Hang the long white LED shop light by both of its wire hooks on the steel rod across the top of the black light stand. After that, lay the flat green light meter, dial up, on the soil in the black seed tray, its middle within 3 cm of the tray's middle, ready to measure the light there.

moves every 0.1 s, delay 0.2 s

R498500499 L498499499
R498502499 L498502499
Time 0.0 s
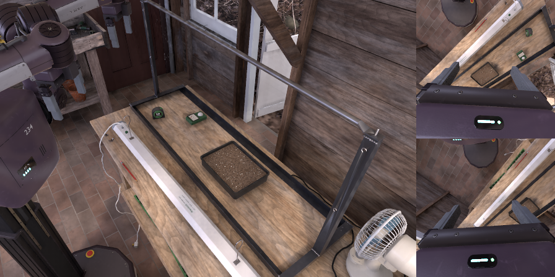C542 R408614409500600500517500599110e369576344 L423610500500600500517500599110e374575441

R498508499e502510500 L498508499e502509501
R499516499e502519500 L498516499e502518500
R499523499e502522501 L499522499e502522501
R499526498e502521502 L499525499e501520503
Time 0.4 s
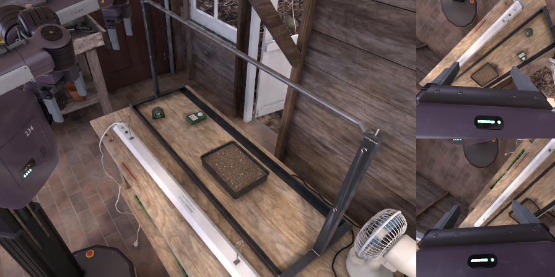C542 R408617409500600500517500599110e369578344 L423613500500600500517500599110e374576441

R498523499e501520501 L498523499e501520502
R498519499e501521500 L498518498e502520500
R497518499e502521500 L498517498e502521499
R498517498e502521499 L498516498e502521499
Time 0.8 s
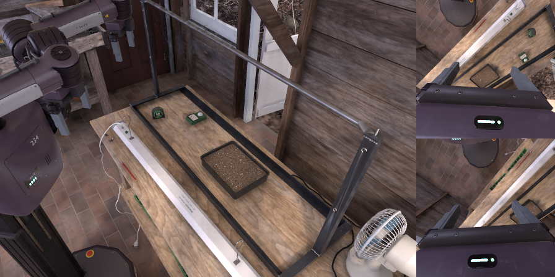C542 R408628409500600500517500599110e369587345 L424623500500600500517500599110e373585442

R499512498e501520498 L498512499e503520498
R499504499e501511499
Re502502500
hold
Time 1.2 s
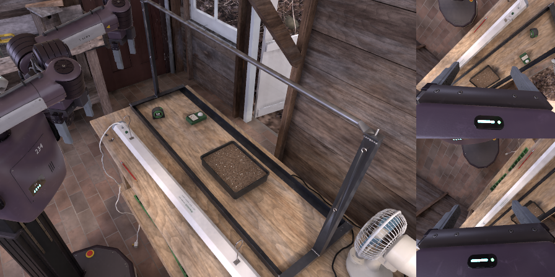C542 R408634409500600500517500599110e369596344 L423629500500600500517500599110e374594441

hold
hold
R502501499501501502500 L494505505499502504500
R507503500501503504497e507503502 L488512512498504510500
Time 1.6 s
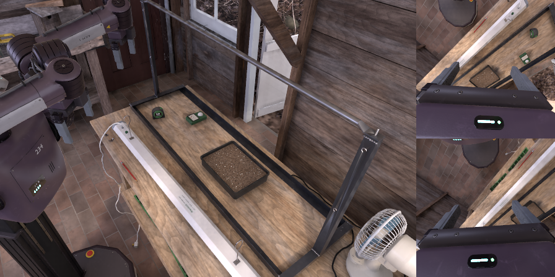C542 R408634409500600500517500599110e369596344 L423630500500600500517500599110e374594441

R513505501502505506500e508504503 L483520521498506516500
R517506502503506508494e513507502 L478526528497509521497
R522507503503507510500e523512500 L475527530496510524500
R525509503504509512497e530518499 L474525529496509526495
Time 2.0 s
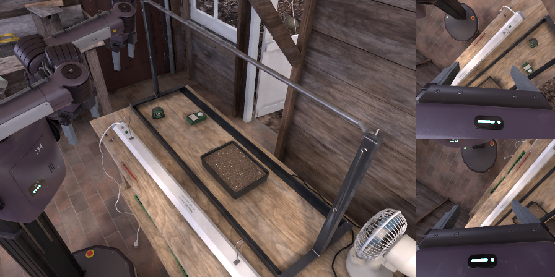C542 R411636409494600502521500598110e372597344 L419635505485599498522506597110e379596442

R526510502505510513500e529520498 L474521525496509526500
R526511501505510512497e525518499 L474518522495508526500
R525511501506511511500e524519500 L475514518495507526500
R524512501506512511497e524522499 L476511516495507527500
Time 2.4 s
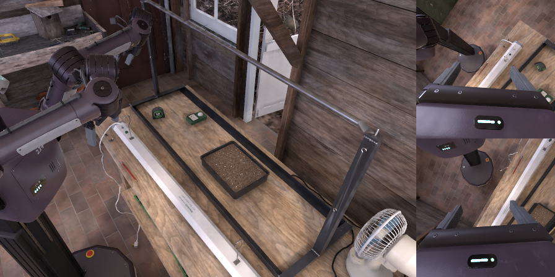C542 R425640411474596511536499593098e383604344 L407647520444583495531526591105e398604442

R524513501506512510500 L480508513494506527500
R525514500506512509497 L484506509493505527497
R525515500506513509500 L487504505493504527500
R524516499506513509497 L490502501493503526500
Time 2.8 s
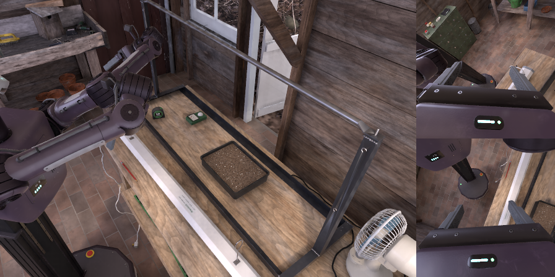C542 R437646412461589525552499585092e393613343 L398652527415553495524547585105e418624443

R523517498507514508500 L493501497492502526500
R522517498507514507496 L496501495492501527500
R522518497506514506500 L500501492492499527497
R522519496506515506497 L504502490491498526496
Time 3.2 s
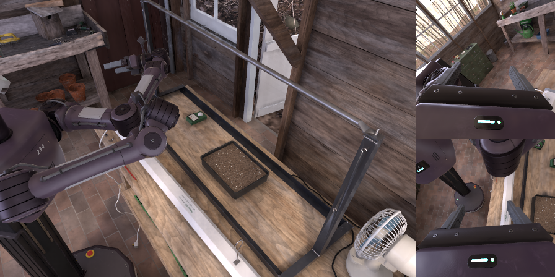C542 R449654412457580542569500572085e400622341 L395653527401514495505563577102e429653443

R522519496507516505500 L508503488491497526500
R521520495506515504497 L511503485492496526500
R520522493506515504500 L513505483492495526500
R520522492506516504496 L515508482492495526497
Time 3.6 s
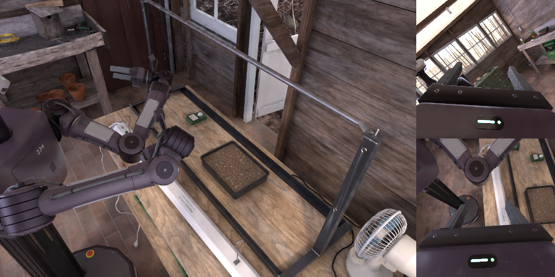C542 R460662411461571559584501554079e403629338 L398655523404472492475569568098e427686443

R520523492505516503500 L517510480492494526500
R520523491505517502497 L518512479492493526500
R520524490505517502500 L520515478492493526500
R519525489504517501497 L521517477492493526497
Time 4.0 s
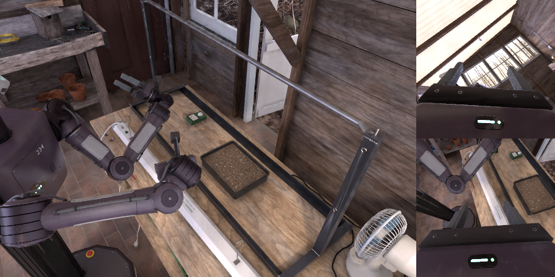C542 R470673408473564572594502533072e404633334 L406658515424436491443560555095e410716444

R519526488504517501500 L521519477493493526500
R519525487504516501497e498507486 L520521476493492526500
R518526486503516500500e498507483 L521524476493492526500
R517527485503517500497e498508485 L521527475494493526500
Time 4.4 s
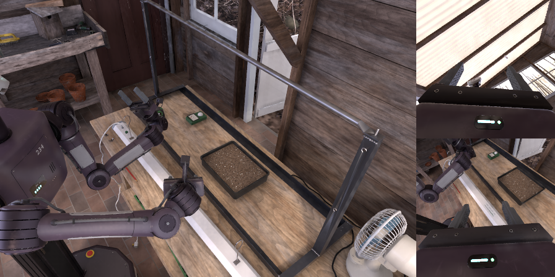C542 R479685403492558581600504508066e403633330 L416667505456410495417538541092e381735451

R517527485502517500500e499511485 L520529475494493526500
R517527484502516500497e499514485 L519530476494492526496
R517526483502516499500e499515486 L518531476494492526500
R516528483501516499497e499517486 L517533475494493526495
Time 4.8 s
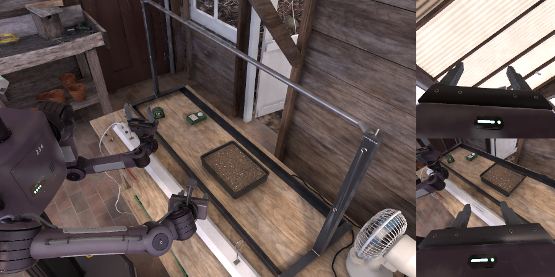C542 R487695398510555583599505486063e402636322 L424677495490400501405510530092e352739466

R515527483501515499500e499520486 L516534475494493526500
R515527481501515499500e499522486 L515535476495492526500
R515527481500515499500e500523488 L514536476495493527500
R514526481500515499495e499523489 L512536476495493527497
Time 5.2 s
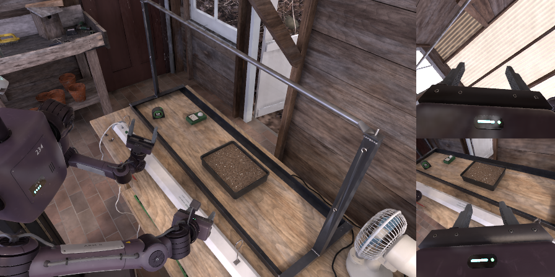C542 R495710389532552579592504460057e401643315 L433694483534407514407468518087e334734480

R514526481500515499500e499526490 L511537476496493526500
R514526480500515499500e500525493 L510539476496493526500
R513527479499514499500 L509540476496493527500
R513527479499514499495 L508541476496493527500
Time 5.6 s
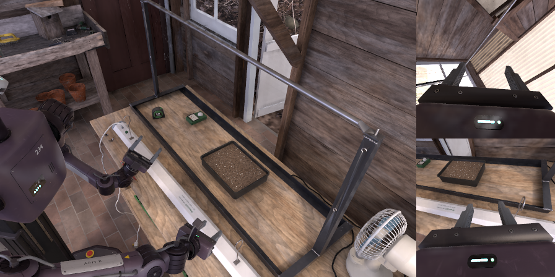C542 R502722381550552570580503440052e400653310 L439711473566430526426434512084e327730483

R512526480499514499500 L507541476497493527500
R511525481499513499500 L506541476497493527497
R510521483499511499500 L504540477497494525500
R508517486499509499500 L503537479497494524500
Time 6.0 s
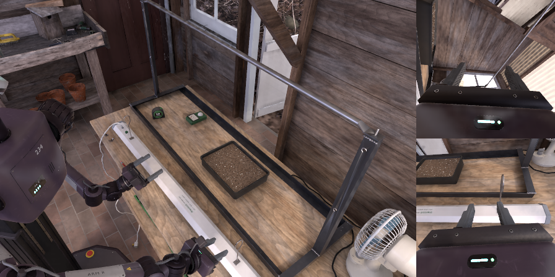C542 R508734371564552557566502425047e400661309 L443730462585464538458410509084e323730476

R506512490499507499500 L502529484498495519496
R503508493500505499497 L501520489499497513500
R501503497500503500497 L500510495499499507500
R499501499500501500497
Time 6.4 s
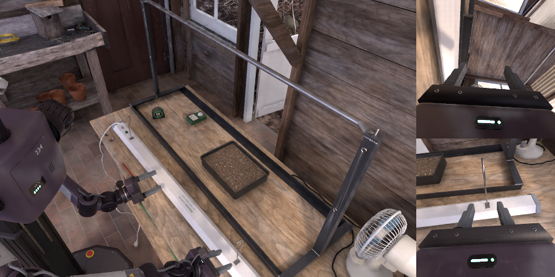C542 R512742365571552548556500417047e401666310 L445745453589494546488401510080e323731464

R499499501500500500497
hold
hold
R499499501
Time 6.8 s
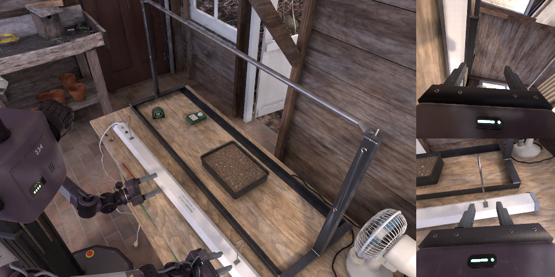C542 R513742365572552547554501416044e401668310 L445747452589498546492401511080e323731462

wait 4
R498498501 L498500502
hold
R498498501
hold
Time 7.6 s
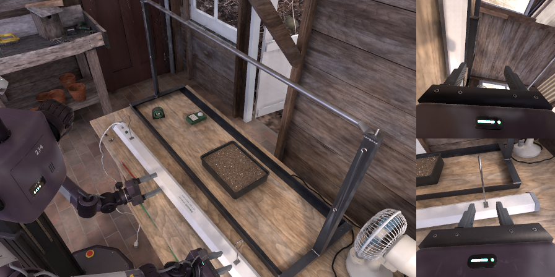C542 R512742365572552547554501416044e401667310 L445747452589498546492401511080e323731462

hold
R506504506
R513509510500500500493
R518513514
R521515515499500500487
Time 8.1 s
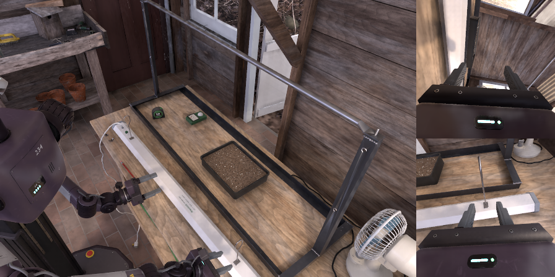C542 R513743365572552547554501416044e401668311 L444747452589497546492401511080e323731462

R520514515 L499499501
R518512513500500499495
R515511511
R512509509
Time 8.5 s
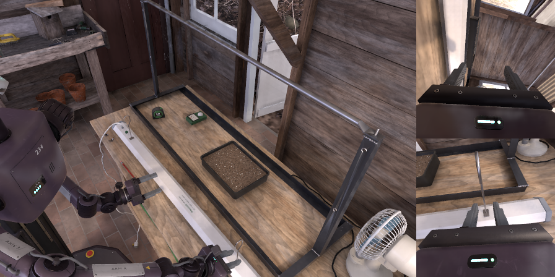C542 R523750372571552547555500416031e407676323 L445747453589498546492401511080e323731462

R506504505500501500500
R501500502
hold
R498498500500500500474
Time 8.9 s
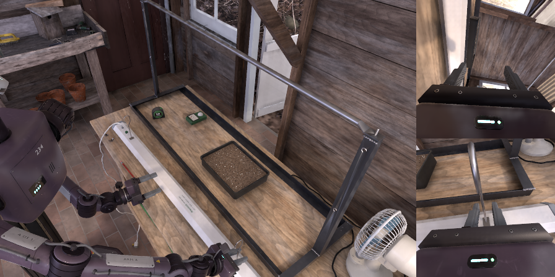C542 R529754376572552547554500416026e409684335 L445747453589498546492401511080e323731462

hold
hold
hold
hold
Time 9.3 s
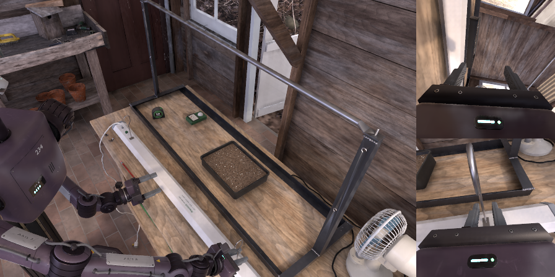C542 R529754375572552546554500416025e409684335 L444747453589498546492401511080e323731462

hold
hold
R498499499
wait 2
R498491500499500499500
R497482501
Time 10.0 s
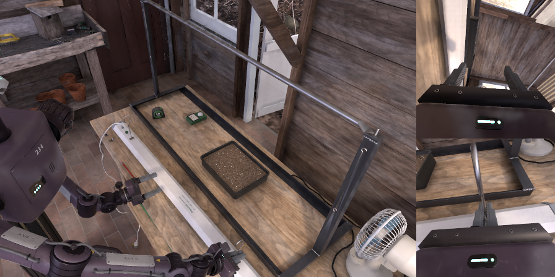C542 R529754376572552546554500416004e409684335 L445747453589498546492401511080e323731462

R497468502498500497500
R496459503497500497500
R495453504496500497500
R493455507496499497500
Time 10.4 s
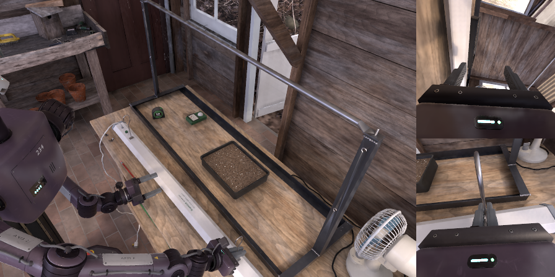C542 R528745376574551544553496416006e409678330 L445747452589498546492401511080e323731462

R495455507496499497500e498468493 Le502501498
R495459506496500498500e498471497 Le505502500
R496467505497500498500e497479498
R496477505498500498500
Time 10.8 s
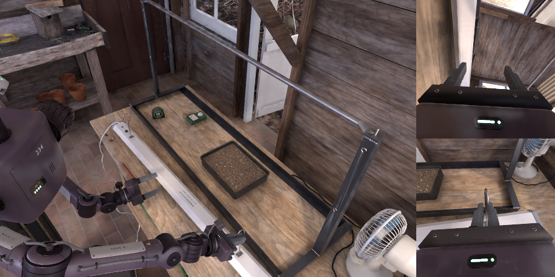C542 R526726378575551542554489417008e408663324 L445747453589498546492401511080e323731462

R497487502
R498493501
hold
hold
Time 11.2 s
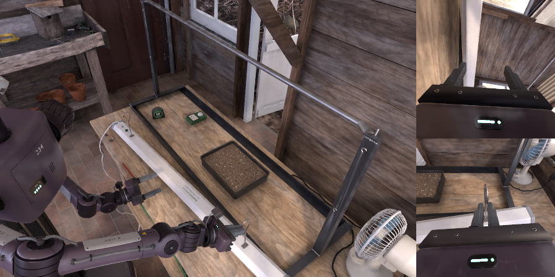C542 R526719379576550541553486417004e407656322 L445747453589498546492401511080e323731463

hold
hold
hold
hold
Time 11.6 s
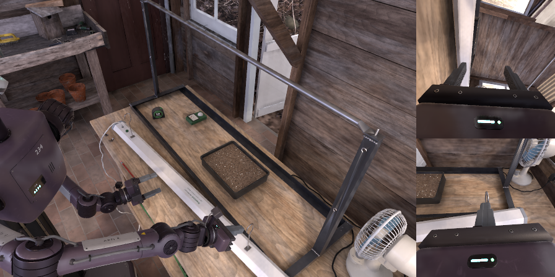C542 R525718379576550541554486417000e407656322 L444747453589498546492401511080e323731463

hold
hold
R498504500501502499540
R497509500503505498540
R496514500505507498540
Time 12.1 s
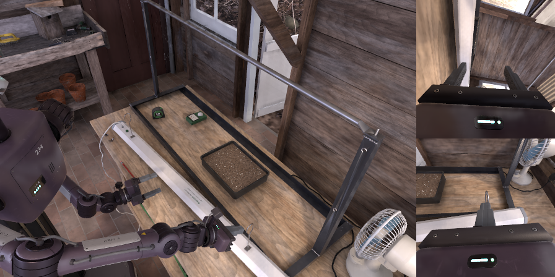C542 R525719379576550541554486417000e407656322 L444747453589498546492401511080e323731463

R496516499505509497540
R495518499505509497540
R496518499505509497527
R497519500505509497500
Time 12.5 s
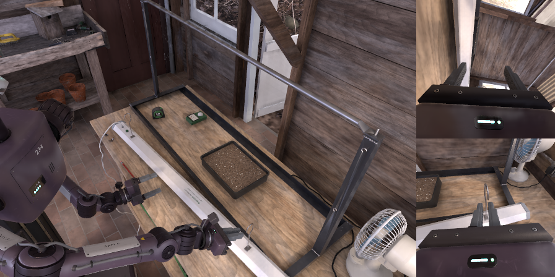C542 R524725379582545535544490411017e407661321 L444747453589498546492401511080e323731463

R499520502505508497500
R506520503504506497500
R513520505502504498494
R517518506
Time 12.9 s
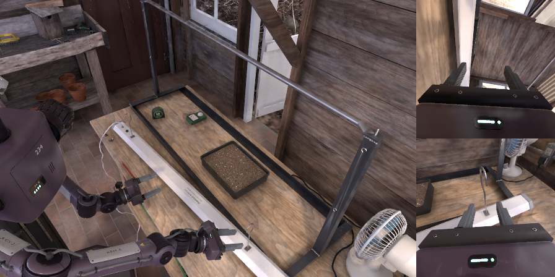C542 R524734379588539527532496405044e407669322 L444747453589498546492401511080e323731463

R518514507500500500487
R518510506
R517508506500500500481
R516506505
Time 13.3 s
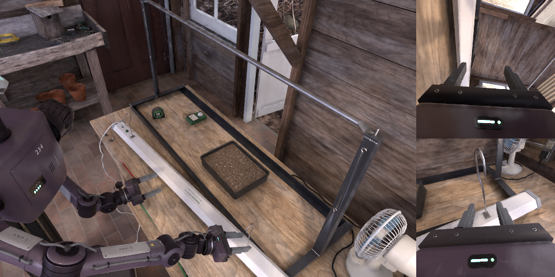C542 R531742381589537525528497404044e410678333 L445747453589498546492401511080e323731463

R513505504
R506502502
R500499501
hold
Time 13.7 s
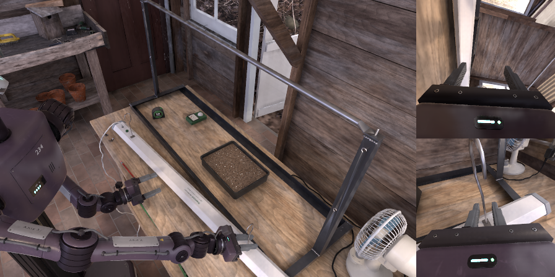C542 R539746383589538525529497404025e410687348 L445747453589498546492401511080e323731463

R497498499500500500474
hold
hold
hold
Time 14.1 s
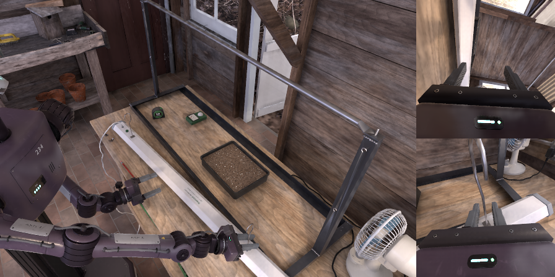C542 R540746384589538525529497404025e410688350 L444747453589498546492401511080e323731463

hold
hold
hold
hold
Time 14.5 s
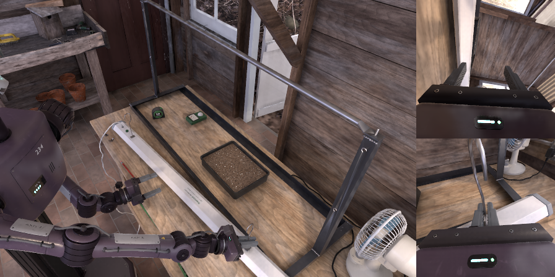C542 R540746384589538525529497404004e410688350 L445747453589498546492401511080e323731463

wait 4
R496498498
hold
hold
hold
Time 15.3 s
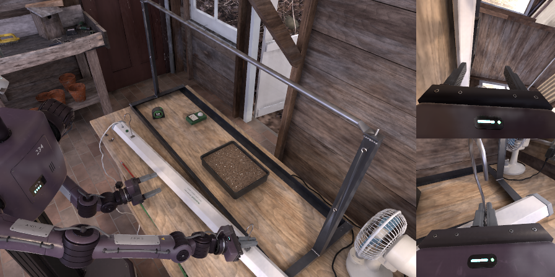C542 R540746384589537526529497404004e410687349 L445747453589498546492401511080e323731463

R496491499499501499500
R494483498498501499500
R492472498498500498500
R489467497497500497500
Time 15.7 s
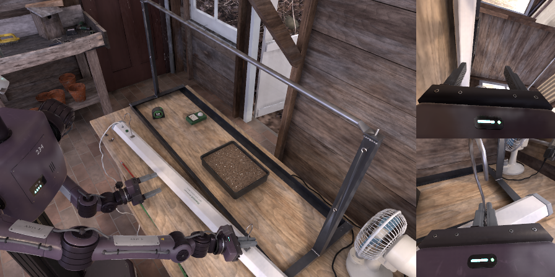C542 R539745383589538524528496404004e411686347 L445747453589498546492401511080e323731463

R486460497497501497500
R485457497497502497500e499467477
R485460497497501497500
R485467497497501497500
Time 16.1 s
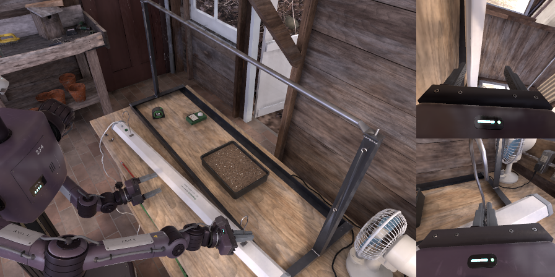C542 R534730382591535522526491404004e411674334 L445747453589498546492401511080e323731463

R488475497498501498500
R491481497499501498500
R494488499
hold
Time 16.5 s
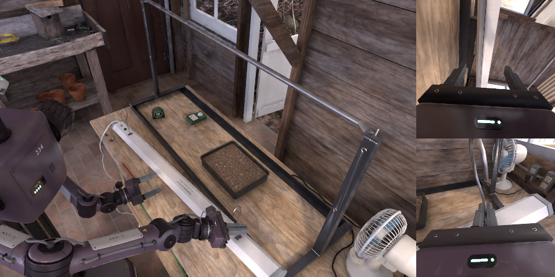C542 R529719380592533519524487404004e409663325 L444746453589498546492401511080e323731463

hold
hold
hold
hold
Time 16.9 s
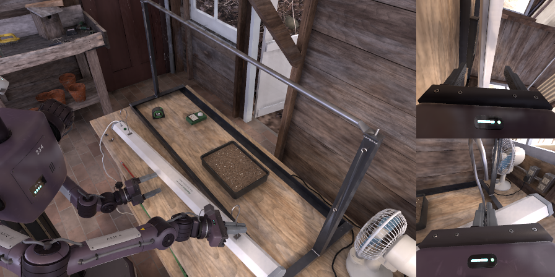C542 R528717380593533518524487404004e408661324 L445747453589498546492401511080e323731463

R499497500
hold
hold
R499497500
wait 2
L505499504
L512499508500500500495
R499498500 L518499512
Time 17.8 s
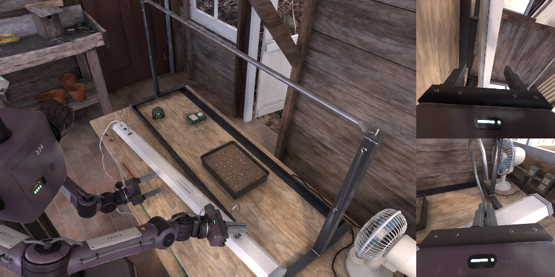C542 R528717380593533518524487404004e408662324 L445747453589498546492401511080e323731463

L523498514500500500492
L524498515
L523499514499499501500
L518499512
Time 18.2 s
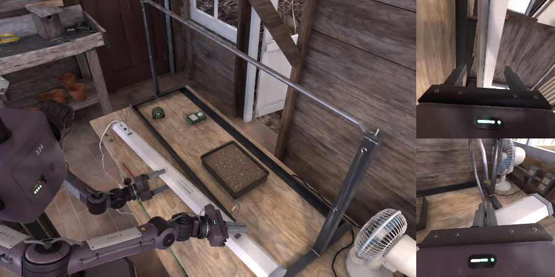C542 R529717380593533518524487404004e408662324 L454746458589498546492401511080e329734464

L513498509
L507498505
hold
hold
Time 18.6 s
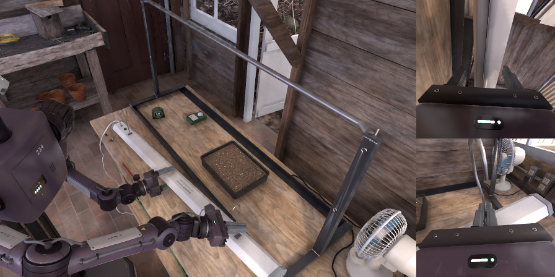C542 R529717380593533518524487404004e408662324 L462746463588499547492401511072e335736465

L498499500500500500460
L498499500500500500460
L498500500500500500460
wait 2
L499499500500500499460
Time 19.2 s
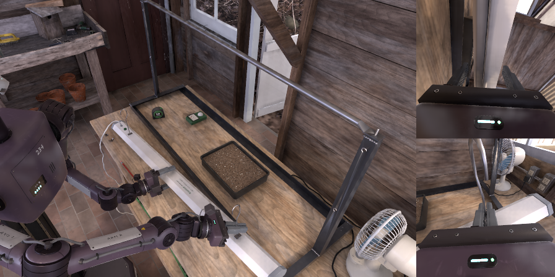C542 R529717380593533518524487404004e408662324 L462746463588499547493401511070e335736465

L499499500500500499460
L499499500500500500490
L499499500500500501490
L499499500500500501490
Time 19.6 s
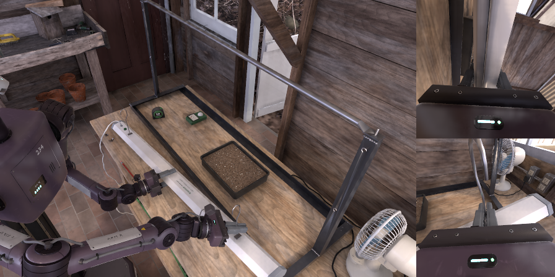C542 R529717380593533518524487404004e408662324 L462746463588498547492401511039e335736465

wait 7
L498499499
hold
hold
R498498500500500500531
L499499499
hold
hold
hold
hold
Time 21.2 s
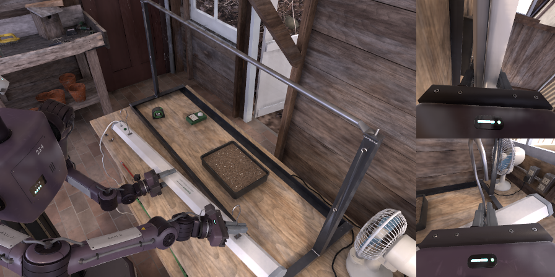C542 R529717380593533518524487404012e408662324 L462747463588499547493401511039e335736465

hold
hold
R496499499500500500504
R488496498
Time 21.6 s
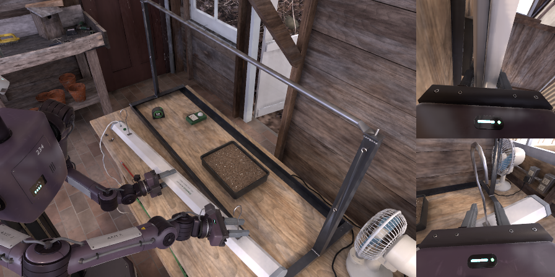C542 R529717380593533518524487404035e408661324 L463747463588499547493401512039e336736464

R478492495500500500510 L499496500
R466488491 L500491502
R456486487 L503484506
R453486484e477484468 L506478510501501500500
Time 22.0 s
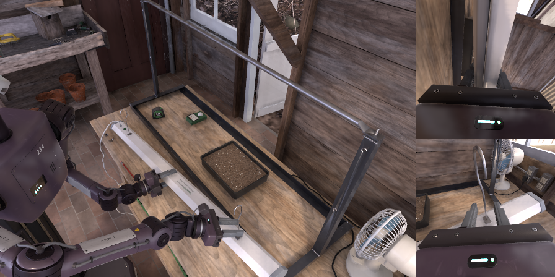C542 R524715379593533518524487404035e406659320 L463747463588499548493401511039e336736464

R455489482e476485471 L508471514502502501500
R464492485 L511465518503503501500
R475495489 L514460521503503501500
R487497495 L516457524503502501500
